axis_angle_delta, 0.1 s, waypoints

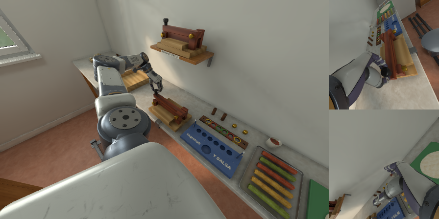R 521 -162 368, 26 96 -9, 92 -27 -27, 96, tips 15 -12 123, 21 106 124, 4 106 125, -13 107 122, -28 104 102. L 329 690 150, -1 -3 -100, -56 83 -2, 27, tips 15 -27 124, 24 -69 125, 6 -69 125, -10 -43 56, -22 -42 51. Base. Head 63 46. Camera 87 72 633, 31 62 -72, 89 -45 0

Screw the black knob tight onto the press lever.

right position: 0.0 0.0 -0.1
left position: -0.2 0.0 -0.1; rotation: -0.01 -0.01 1.00 6.5; gripper: 2.8; thumb: 0.0 0.1 0.0; index: 0.0 -0.1 0.0; middle: 0.0 -0.1 0.0; ring: 0.0 0.0 0.0; little: 0.0 0.0 0.1
base: 0.0 0.0 0.0
head: -0.1 0.0
